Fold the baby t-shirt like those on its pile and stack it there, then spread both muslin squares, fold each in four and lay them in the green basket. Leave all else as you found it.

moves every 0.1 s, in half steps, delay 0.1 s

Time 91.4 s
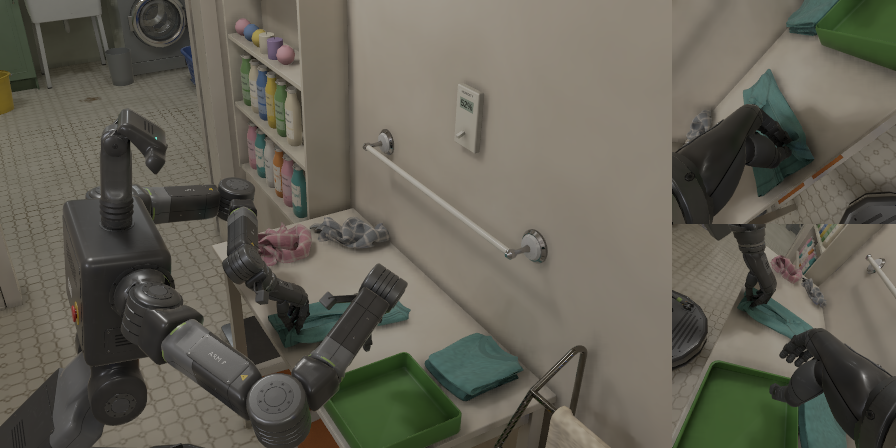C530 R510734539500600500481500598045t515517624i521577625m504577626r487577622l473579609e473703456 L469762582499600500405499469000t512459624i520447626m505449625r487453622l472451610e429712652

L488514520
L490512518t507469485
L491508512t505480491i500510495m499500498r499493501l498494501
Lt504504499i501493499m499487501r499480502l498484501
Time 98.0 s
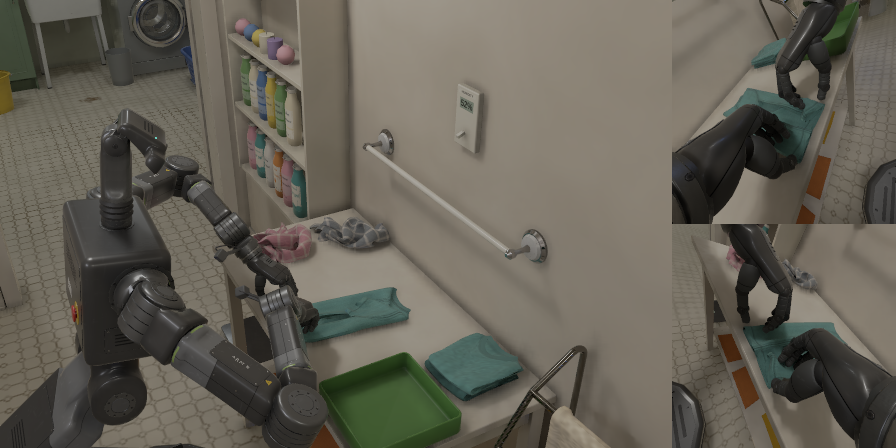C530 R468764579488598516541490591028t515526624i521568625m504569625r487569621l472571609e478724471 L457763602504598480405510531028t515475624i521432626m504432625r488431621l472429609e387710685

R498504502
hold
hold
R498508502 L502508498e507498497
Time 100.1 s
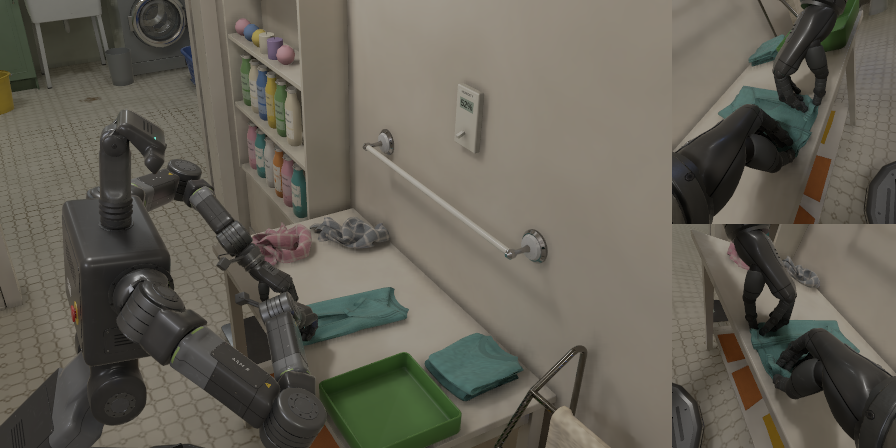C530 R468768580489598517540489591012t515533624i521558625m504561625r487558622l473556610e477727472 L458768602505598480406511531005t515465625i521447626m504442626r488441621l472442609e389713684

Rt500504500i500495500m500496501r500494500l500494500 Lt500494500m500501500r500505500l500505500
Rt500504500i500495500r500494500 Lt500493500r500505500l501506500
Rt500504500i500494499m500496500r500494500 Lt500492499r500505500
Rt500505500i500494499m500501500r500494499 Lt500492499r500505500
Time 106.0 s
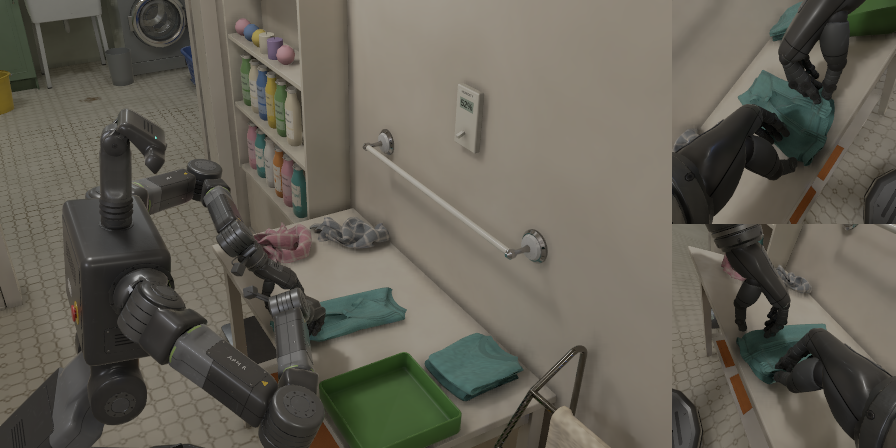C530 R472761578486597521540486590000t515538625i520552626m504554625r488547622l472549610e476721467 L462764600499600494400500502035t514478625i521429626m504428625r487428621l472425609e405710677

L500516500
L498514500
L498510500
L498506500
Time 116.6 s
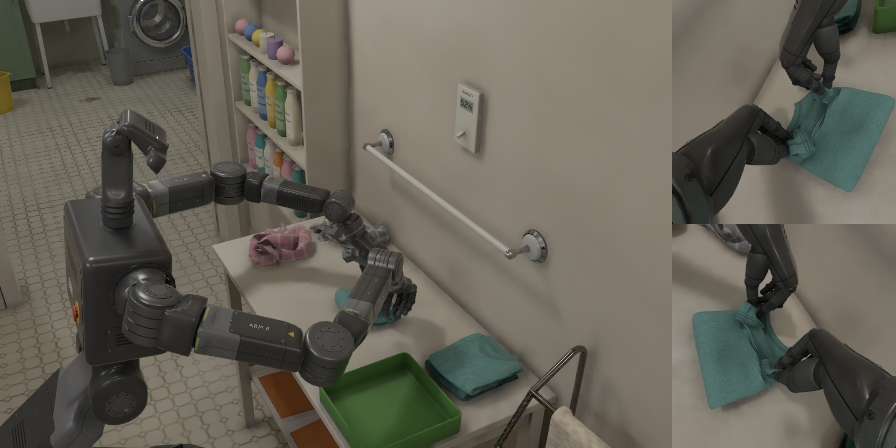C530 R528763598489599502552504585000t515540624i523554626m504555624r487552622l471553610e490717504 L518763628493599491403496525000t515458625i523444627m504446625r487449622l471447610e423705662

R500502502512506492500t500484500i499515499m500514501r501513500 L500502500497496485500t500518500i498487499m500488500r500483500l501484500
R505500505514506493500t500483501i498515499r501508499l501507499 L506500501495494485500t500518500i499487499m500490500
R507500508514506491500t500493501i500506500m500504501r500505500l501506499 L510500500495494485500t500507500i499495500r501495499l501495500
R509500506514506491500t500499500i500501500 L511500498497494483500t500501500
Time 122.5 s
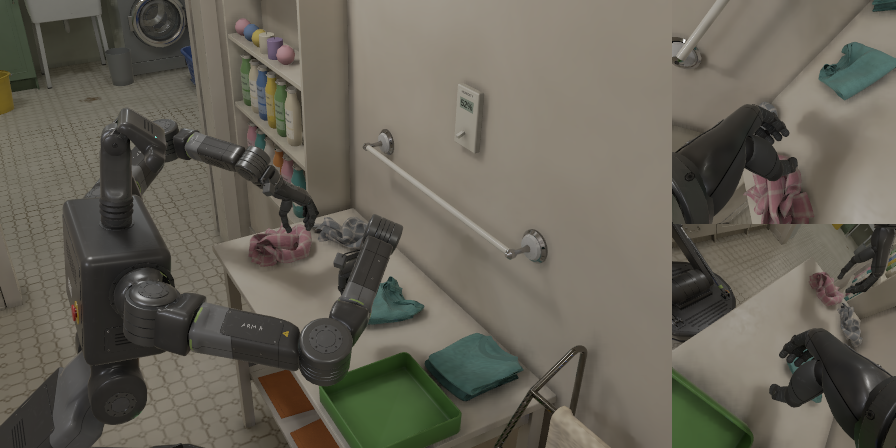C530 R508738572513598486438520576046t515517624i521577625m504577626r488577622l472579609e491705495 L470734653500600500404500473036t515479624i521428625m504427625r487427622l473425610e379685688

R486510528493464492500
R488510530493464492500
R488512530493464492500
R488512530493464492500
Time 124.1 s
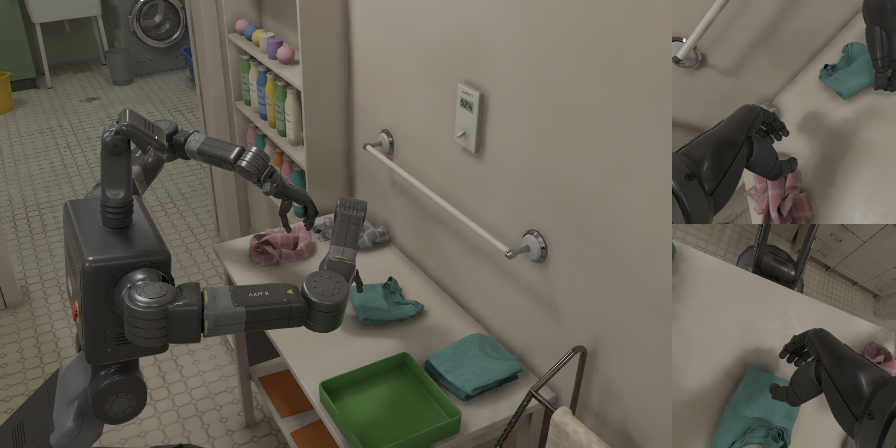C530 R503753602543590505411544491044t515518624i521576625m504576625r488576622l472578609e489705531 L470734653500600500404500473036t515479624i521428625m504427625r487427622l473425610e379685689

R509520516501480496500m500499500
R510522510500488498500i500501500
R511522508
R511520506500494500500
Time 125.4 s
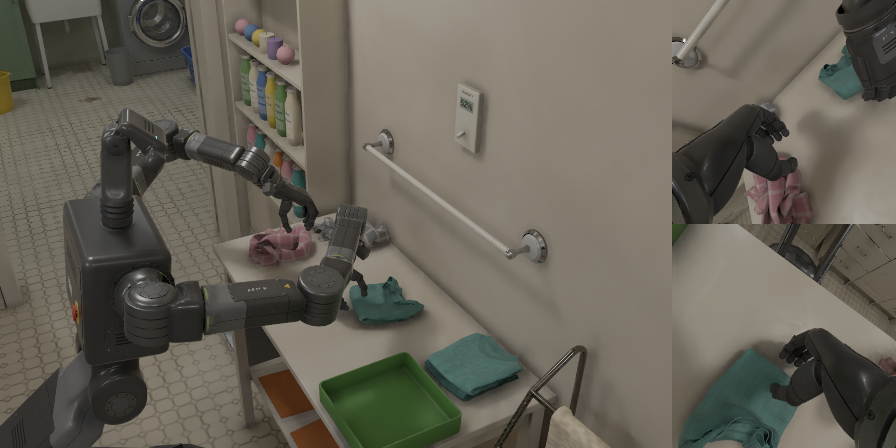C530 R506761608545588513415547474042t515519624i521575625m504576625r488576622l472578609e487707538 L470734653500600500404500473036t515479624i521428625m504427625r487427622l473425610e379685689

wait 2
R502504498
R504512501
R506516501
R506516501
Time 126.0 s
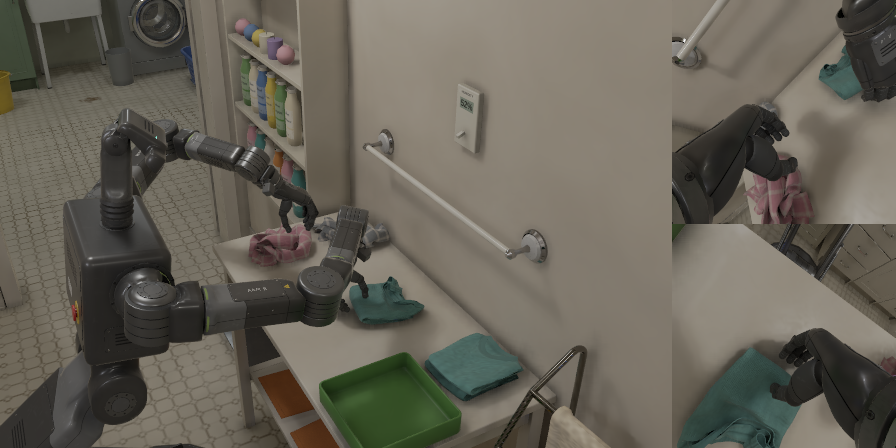C530 R507763608545589513415546474042t515519624i521575625m504576625r488576622l472578609e487707538 L470734653500600500404500473036t515479624i521428625m504427625r487427622l473425610e379685689

R504512499
R504508499
R502504498
Rt500502500i500497500m500498500r500497500l500497500
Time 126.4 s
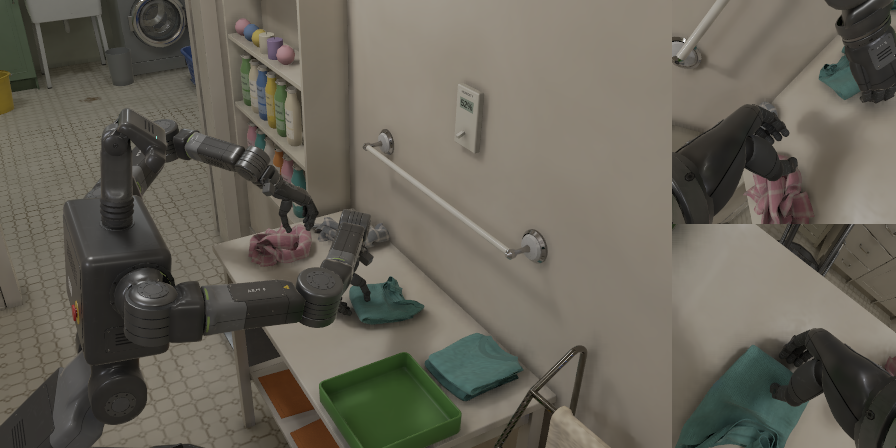C530 R508765608545588513415547474042t515519624i521575625m504576625r488576622l472578609e486709539 L470734653500600500404500473036t515479624i521428625m504427625r487427622l473425610e379685689

R500498498t500504500i500495500m500495500r500494500l500495500
R502498498i500495500l500495500
R504498499t500504500i500495500m500495500r500494500l500495500
R504498499t500503500i500495500m500495500r500494500l500495500
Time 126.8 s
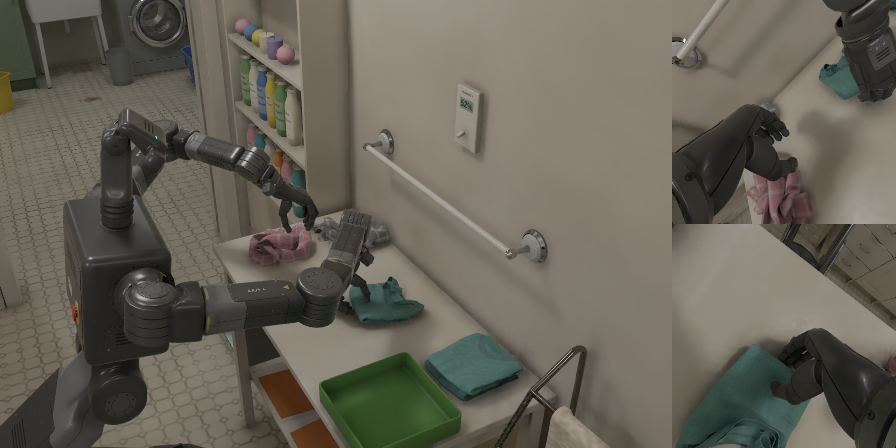C530 R509766608545588513415547474033t515523624i521570625m504571625r488570622l472572609e486709539 L470734653500600500404500473036t515479624i521428625m504427625r487427622l473425610e379685689

R504500499t500503500i500495500m500495500r500494500l501495500
Rt500504500i500495500m500495500r500494500l501495500
R502500498t500504500i500495500m500495500r500494500l500495500
R504500499t500504500i500495500m500495500r500494500l500495500
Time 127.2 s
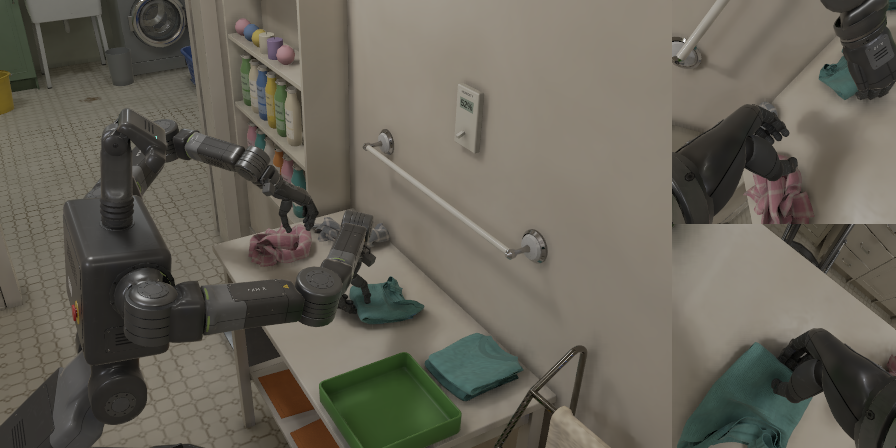C530 R510766609545588513415547474024t515526624i521564626m504565625r488563622l473566609e486709540 L470734653500600500404500473036t515479624i521428625m504427625r487427622l473425610e379685689

R504500499t500504500i500495500m500495500r500494500l500495500
R504500499t500504500i500494500m500495500r500494499l500495500
R504500499t500505500i500494500m500495500r500494499l500495500
R504500499t500505500i500494500m500495500r500494500l500495500
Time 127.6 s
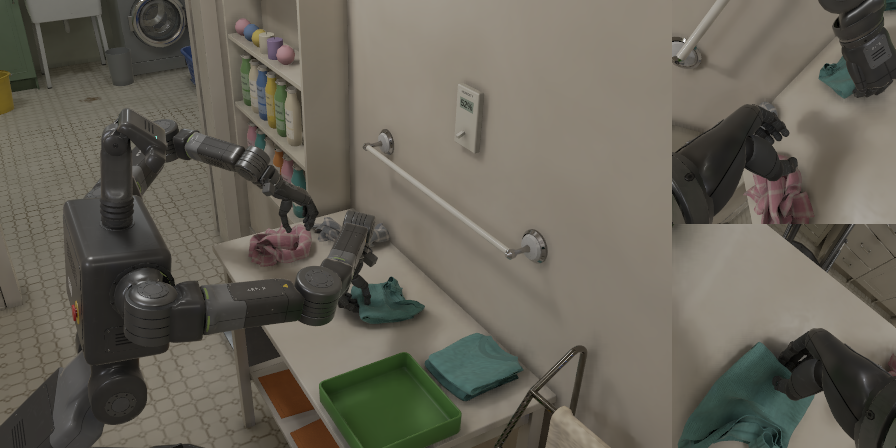C530 R511766609545588513415547474013t515531624i521558626m504559625r488555622l472560609e485709541 L470734653500600500404500473036t515479624i521428625m504427625r487427622l473425610e379685689

R504500499t500505500i500493500m500495500l500495500
Rt500506500i500493499m500495500r500495500l500495500
R502500500t500506500i500493498m500494500r500496500l500495500
R504500501t500508499m500494499l500495500
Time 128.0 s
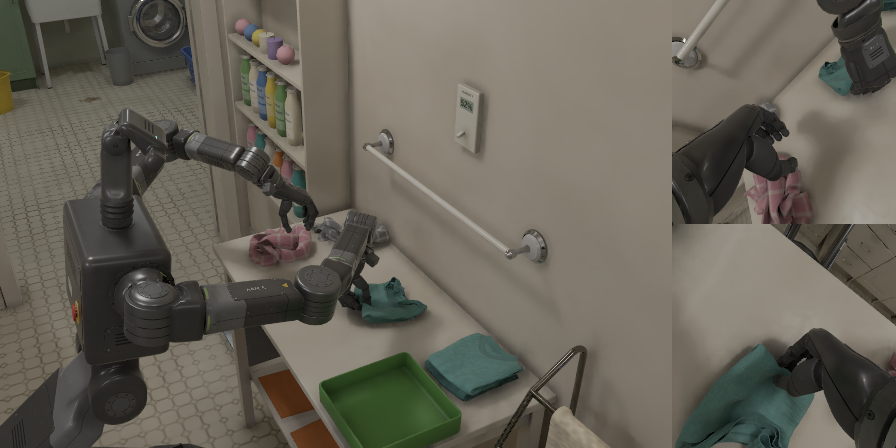C530 R512767609545588513415547474004t515533626i522551626m504553626r487549622l472552609e485709541 L470734653500600500404500473036t515479624i521428625m504427625r487427622l473425610e379685689

Rt500506499i499497499
Rt501518494i498491497m501495497
Rt503529489i498485494m501492496
Rt504537483i498480491m501490494
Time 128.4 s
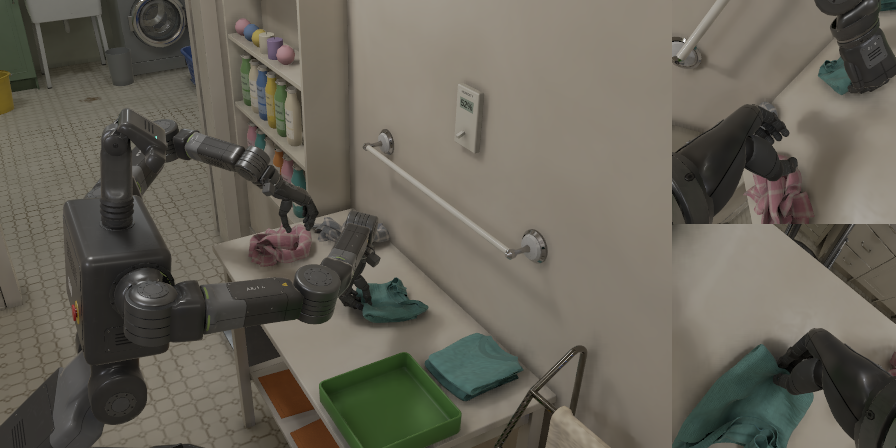C530 R512767610545588513415547474002t515535625i521551626m504551626r487548622l472549609e485709542 L470734653500600500404500473036t515479624i521428625m504427625r487427622l473425610e379685689

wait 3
Ri498480491
hold
Rm503490495
hold
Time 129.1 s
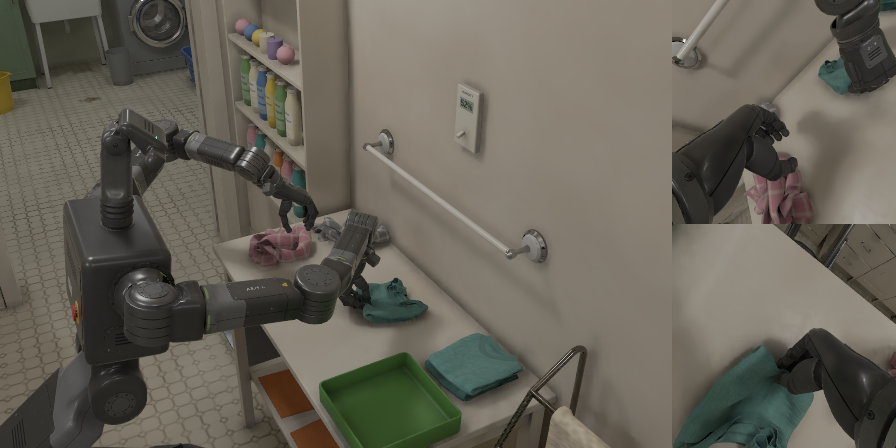C530 R512767610545588513415547474000t514536625i522550626m502551626r487548622l472549609e485709542 L470734653500600500404500473036t515479624i521428625m504427625r487427622l473425610e379685689

hold
hold
hold
R500482498502502502500
R502466498
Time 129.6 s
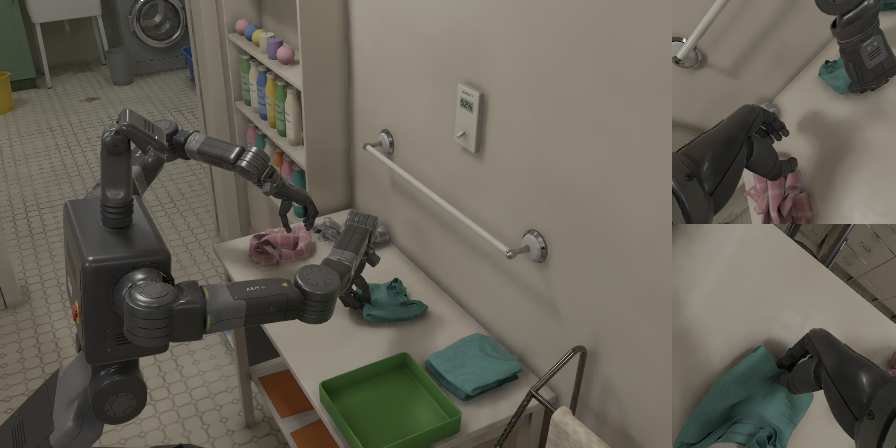C530 R512767610545588513415547474000t514536625i522550626m505552626r487548622l472549609e485709542 L470734653500600500404500473036t515479624i521428625m504427625r487427622l473425610e379685689

R504458499499504504500
R504456499
R502454498499502506500
R503452496499502506500
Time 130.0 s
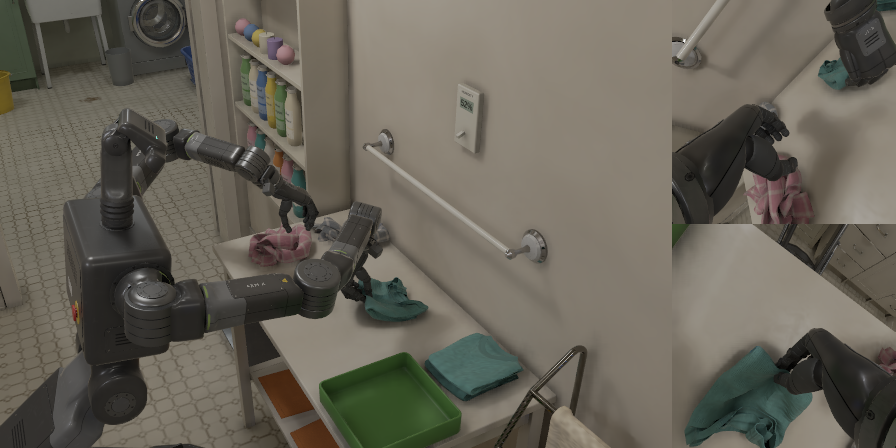C530 R513760610543590512414544476000t514536625i522550626m505552626r487548622l472549609e485705543 L470734653500600500404500473036t515479624i521428625m504427625r487427622l473425610e379685689

R501452496499504504500
R501452496499504504500
R499448494499506506500e498468510
R500446490498510508500
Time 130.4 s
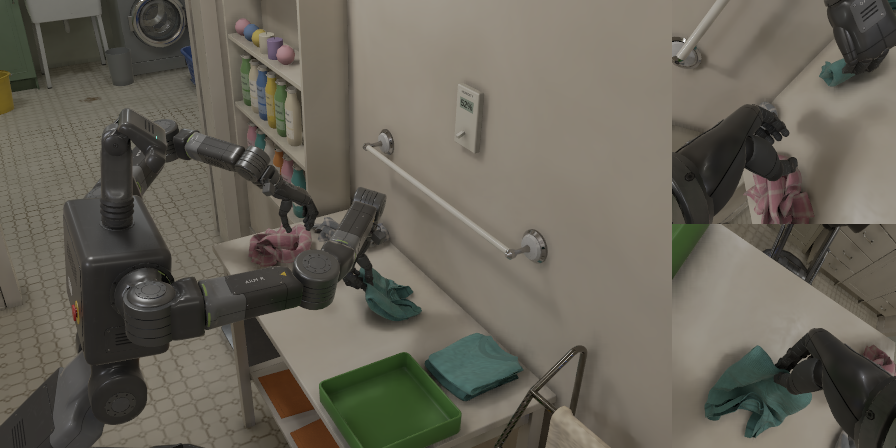C530 R513749609539591510411540478000t514536625i522550626m505552626r487548622l472549609e485699545 L470734653500600500404500473036t515479624i521428625m504427625r487427622l473425610e379685689

R500442488499512506500
R499442484499512506500
R500440482499512506500m500489494e502464498
R500440480498512508500e501458496
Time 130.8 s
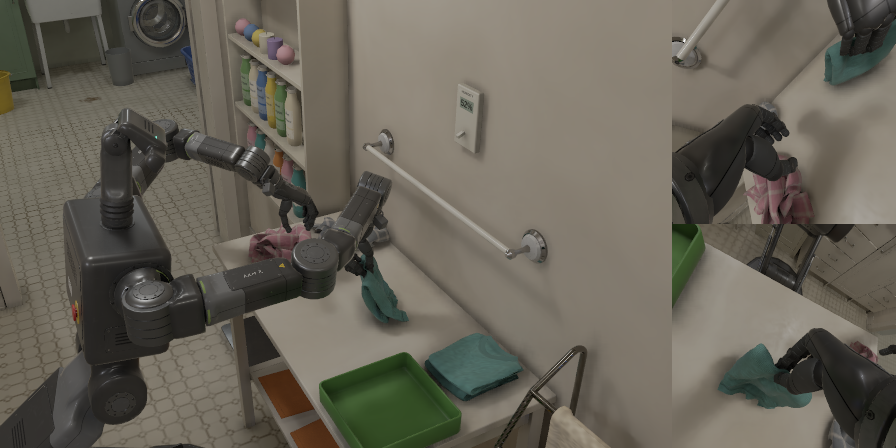C530 R513739607536593506408537484000t514536625i522550626m505552626r487548622l472549609e485695544 L470734653500600500404500473036t515479624i521428625m504427625r487427622l473425610e379685689

R500442480498512508500e498462498
R501448478498514508500e499468494
R499454477500520508500e503470486
R499458477502524509500
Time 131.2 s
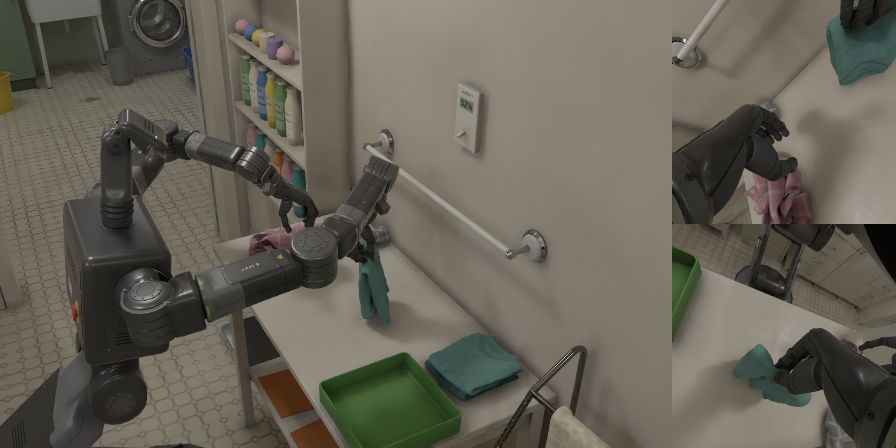C530 R513728604531595502405531492000t514536625i522550626m504552626r487548622l472549609e485687543 L470734653500600500404500473036t515479624i521428625m504427625r487427622l473425610e379685689

R497458475502526509500
R497462475502528511500e507482475
R495464473500528510500e506478471
R496466471500528508500e509484467
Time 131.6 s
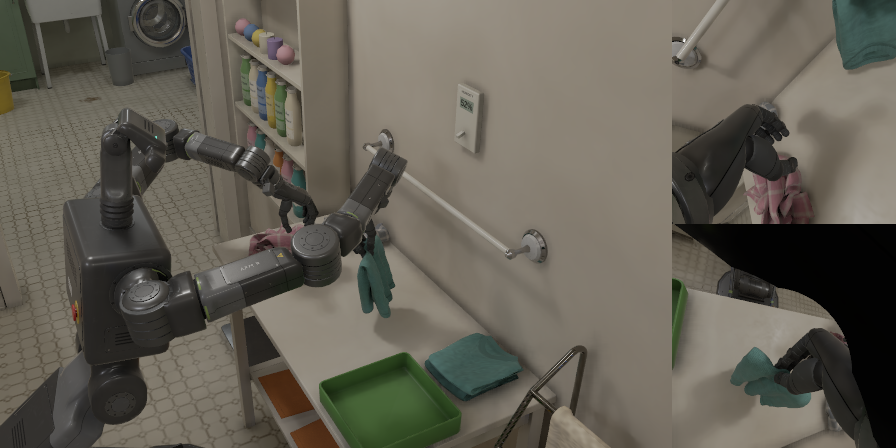C530 R513720599525597498404525510000t514536625i522550625m504552626r487548622l472549609e487682537 L470734653500600500404500473036t515479624i521428625m504427625r487427622l473425610e379685689

R494468470502528509500e512492464
R494474470502526511500e510498463
R496484481501516506500
R498492491
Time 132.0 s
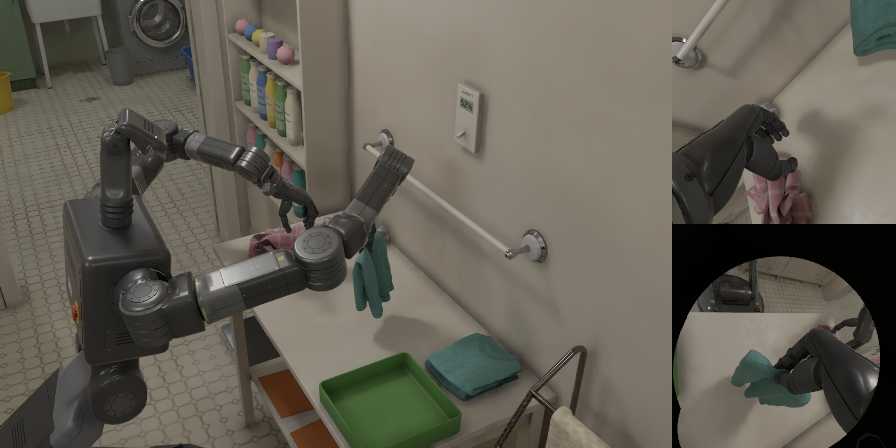C530 R512714593517598494406518529000t513536625i522550625m504552626r487548622l472549609e489680529 L470734653500600500404500473036t515479624i521428625m504427625r487427622l473425610e379685689

hold
hold
hold
hold
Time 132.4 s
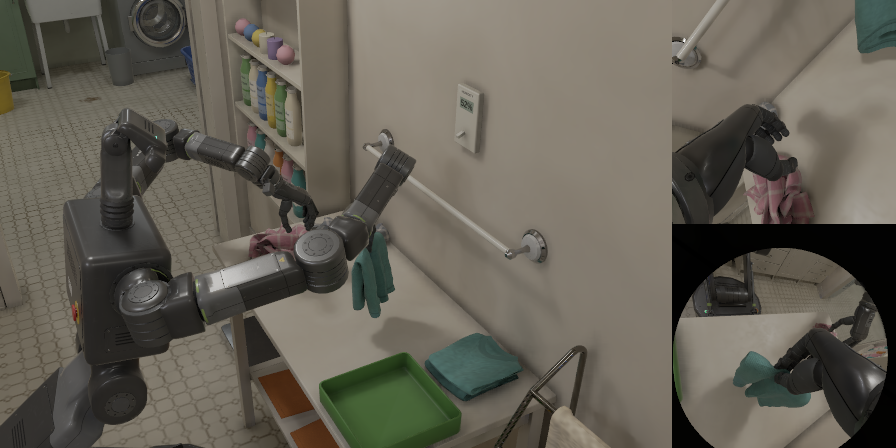C530 R512713593517598494407518532000t513536625i522550625m504552626r487548622l472549609e490680528 L470734653500600500404500473036t515479624i521428625m504427625r487427622l473425610e379685689

hold
hold
hold
hold
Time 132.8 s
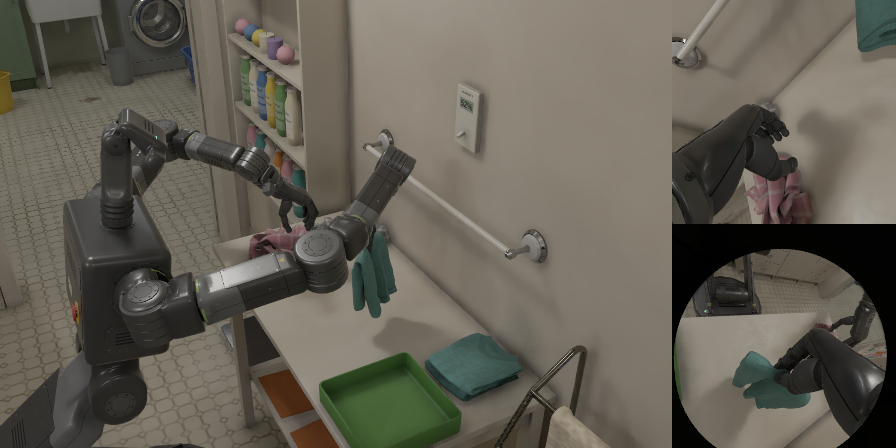C530 R512713593517598494407518532000t513536625i522550625m504552626r487548622l472549609e490680528 L470734653500600500404500473036t515479624i521428625m504427625r487427622l473425610e379685689

hold
hold
hold
hold
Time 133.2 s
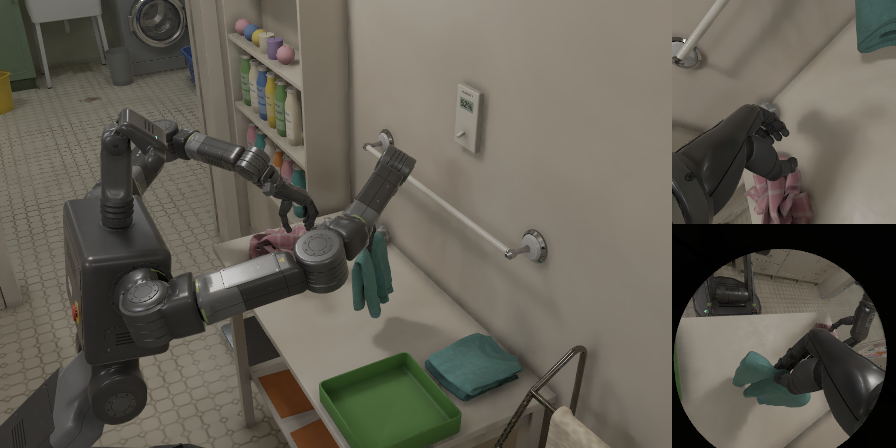C530 R512713593517598494407518532000t513536625i522550625m504552626r487548622l472549609e490680528 L470734653500600500404500473036t515479624i521428625m504427625r487427622l473425610e379685689

hold
hold
hold
hold
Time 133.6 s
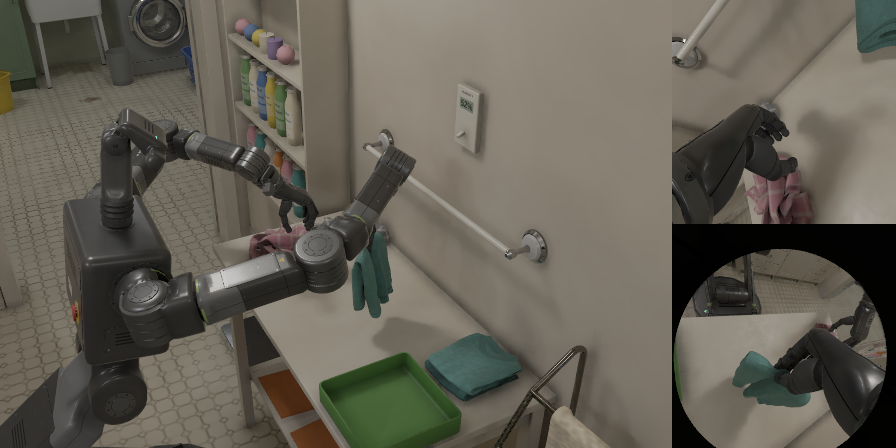C530 R512713593517598494407518532000t513536625i522550625m504552626r487548622l472549609e490680528 L470734653500600500404500473036t515479624i521428625m504427625r487427622l473425610e379685689

hold
hold
hold
hold
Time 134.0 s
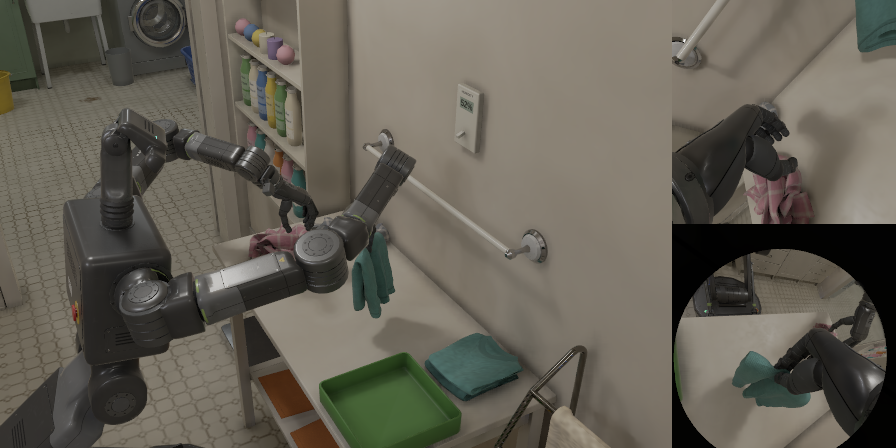C530 R512713593517598494407518532000t513536625i522550625m504552626r487548622l472549609e490680528 L470734653500600500404500473036t515479624i521428625m504427625r487427622l473425610e379685689

hold
hold
hold
hold
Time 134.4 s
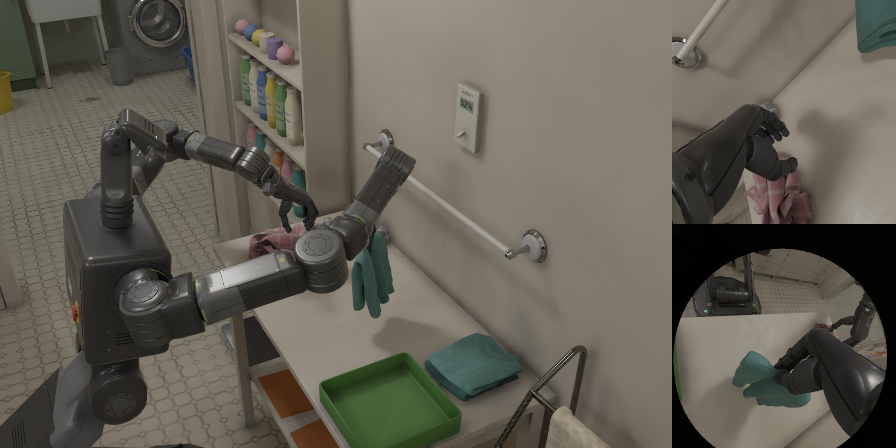C530 R512713593517598494407518532000t513536625i522550625m504552626r487548622l472549609e490680528 L470734653500600500404500473036t515479624i521428625m504427625r487427622l473425610e379685689

hold
hold
hold
R499494487505516505500
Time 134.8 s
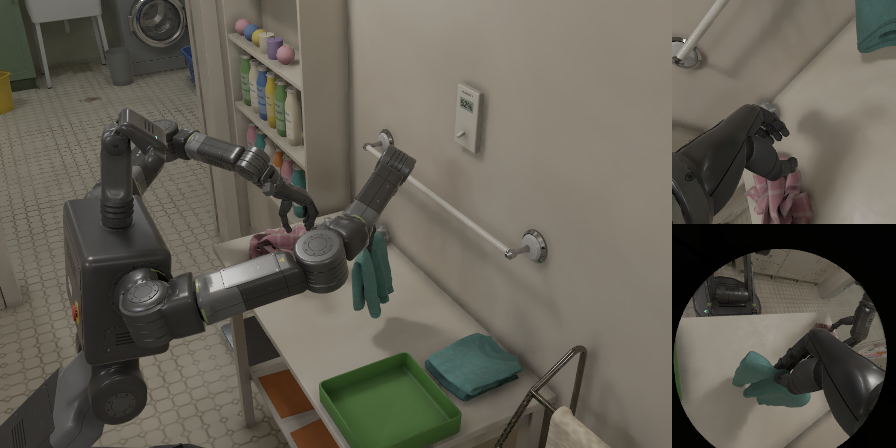C530 R512713593517598494407518532000t513536625i522550625m504552626r487548622l472549609e490680528 L470734653500600500404500473036t515479624i521428625m504427625r487427622l473425610e379685689

R501492478509530508500
R504492470508536510500
R504494472508536510500
R503492474508536510500
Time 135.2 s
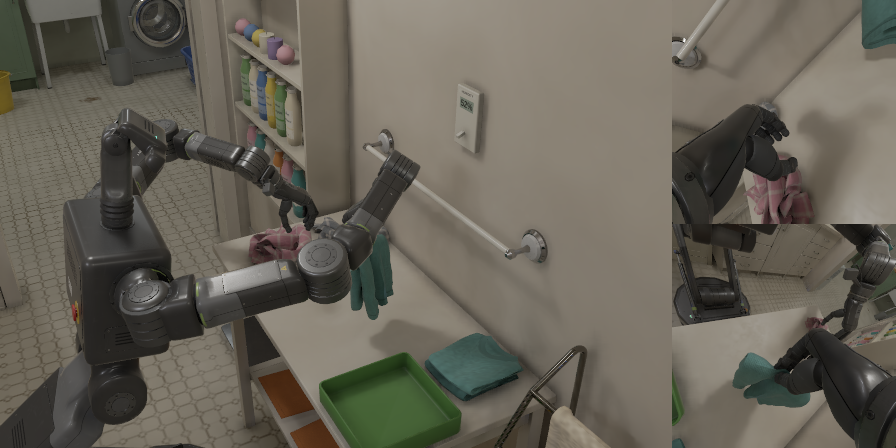C530 R512712589511599496413512547000t513536625i522550625m504552626r487548622l472549609e491682521 L470734653500600500404500473036t515479624i521428625m504427625r487427622l473425610e379685689

R505492477509536508500
R505492477509536508500e503508446
R507494477508536510500e501508447
R506494479508536510500e498510449
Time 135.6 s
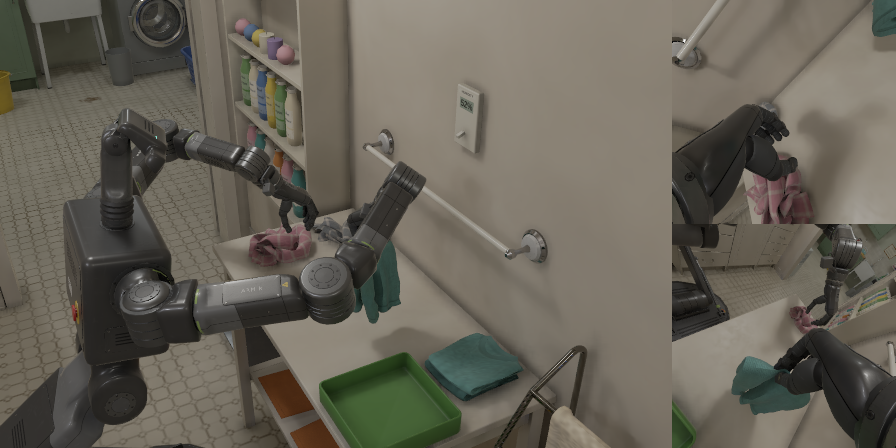C530 R513711585504600499428504569000t513536625i522549625m504552626r487548622l472549609e493684509 L470734653500600500404500473036t515479624i521428625m504427625r487427622l473425610e379685689

R506496481508536510500e498512451
R506496481510536510500e496512450
R508498481511536508500
R508496481511536504500
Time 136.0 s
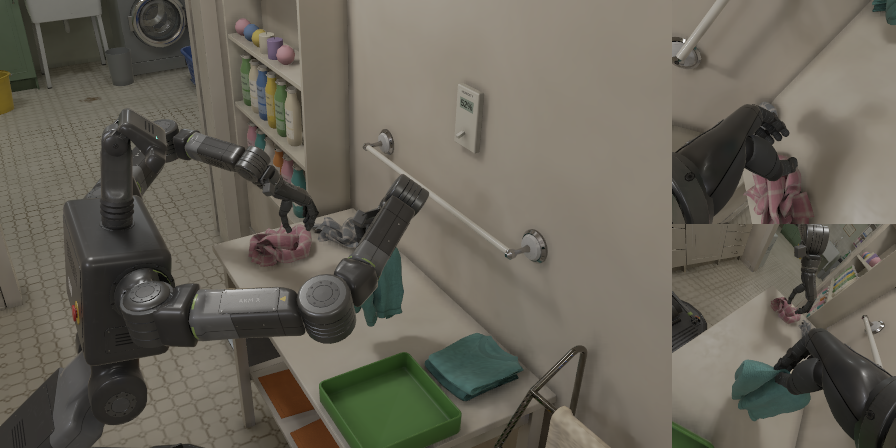C530 R515711581497600505448494585000t512536625i522549625m504552626r487549623l472549609e492686498 L470734653500600500404500473036t515479624i521428625m504427625r487427622l473425610e379685689

R510498484512534502500
R513498486514536501500
R517500487514536501500
R521498488514536501500
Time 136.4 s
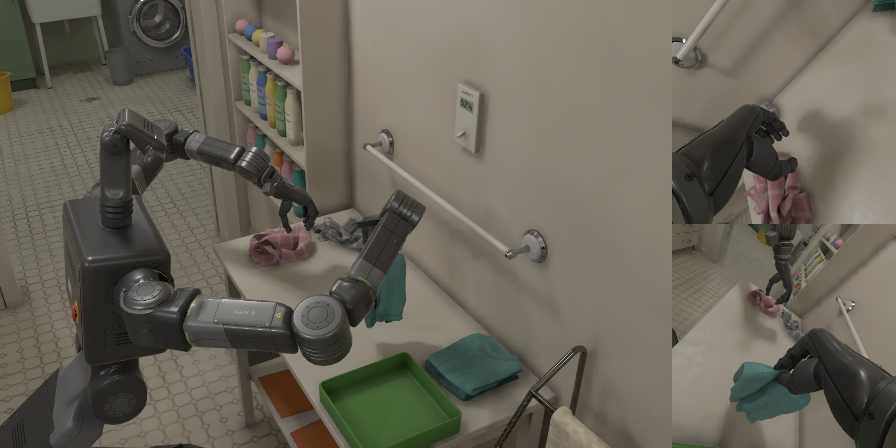C530 R517711578497599514471485595000t512536625i522549625m504552626r487549623l472549609e490689487 L470734653500600500404500473036t515479624i521428625m504427625r487427622l473425610e379685688

R522496490514536501500
R524498495515536499500e485502462
R523498497515536499500e487500467
R525498497514536501500e488502471
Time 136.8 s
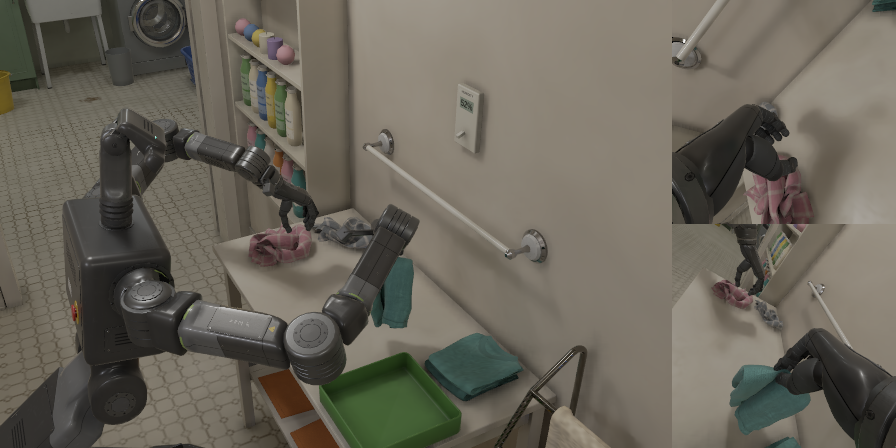C530 R522711577502597524497476597000t512536625i522549625m504553627r487549623l472549609e487691478 L470734653500600500404500473036t515479624i521428625m504427625r487427622l473425610e379685688

R527500497514536501500e489502475
R527500499514536501500
R522498501515536499500
R520500502515534495500
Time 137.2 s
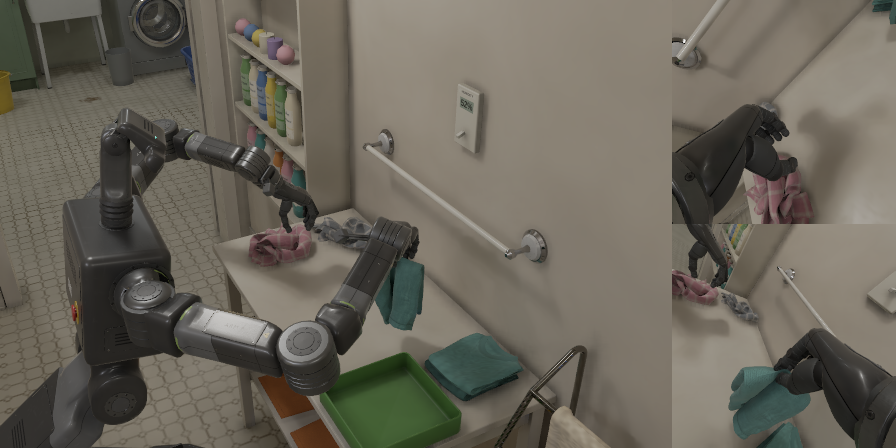C530 R528711577509594533522466592000t511537625i522549625m504553627r487549623l472549609e485691472 L471734653500600500404500473036t515479624i521428625m504427625r487427622l473425610e379685688

R520498502514532491500
R522500503514532491500
R522500504514532491500
R521502506515532489500
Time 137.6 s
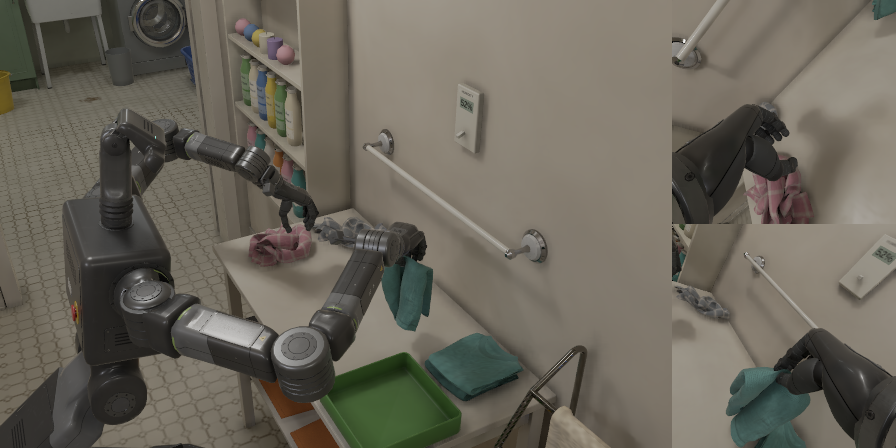C530 R534711578522590539540456580000t511537625i522548625m504553627r487549623l472549609e483691469 L470734653500600500404500473036t515479624i521428625m504427625r487427622l473425610e379685688

R521502506515532489500
R523502509515532489500
R525500509515532489500
R526502512515532489500e513532527
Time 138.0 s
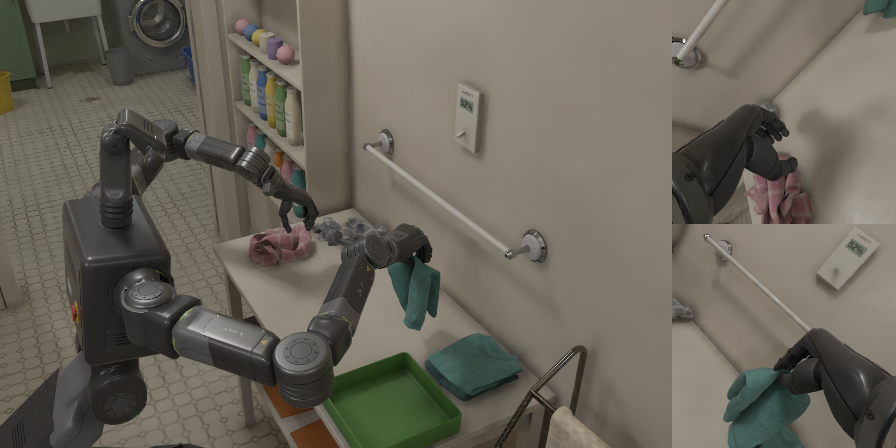C530 R539712579537583541553445564000t511537625i521548625m504553627r487549623l472549609e483695470 L470734653500600500404500473036t515479624i521428625m504427625r487427622l473425610e379685688

R524500511515532489500
R515498507510520492500
R504496503505508497500
hold
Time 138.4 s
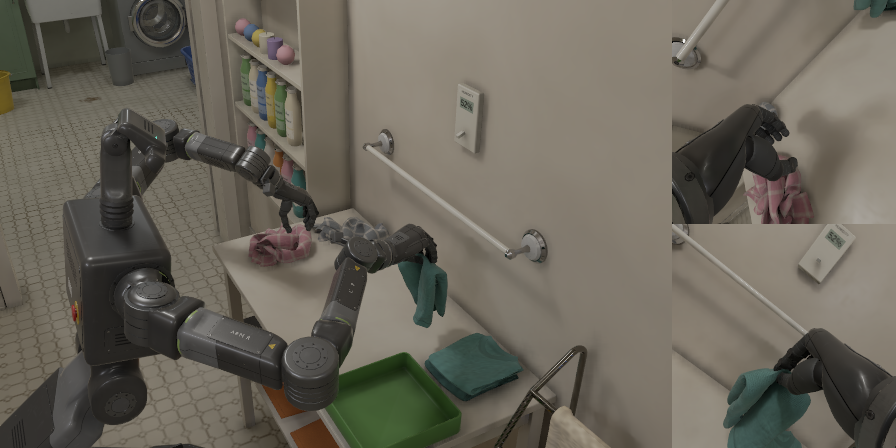C530 R545712582550577540560436547000t510537625i521548625m504553627r487549623l472549609e486701475 L471734653500600500404500473036t515479624i521428625m504427625r487427622l473425610e379685688

hold
hold
hold
hold
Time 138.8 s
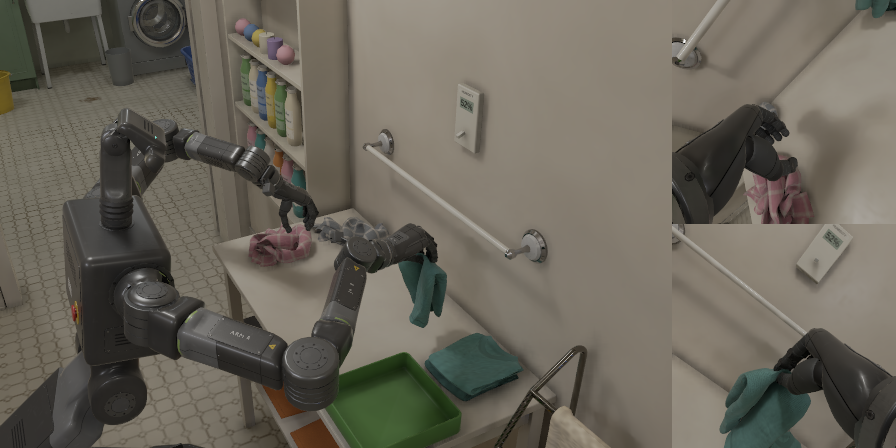C530 R544712582550577540560436547000t510537625i521548625m504553627r487549623l472549609e486701475 L470734653500600500404500473036t515479624i521428625m504427625r487427622l473425610e379685688

R498498500
hold
hold
R498498500
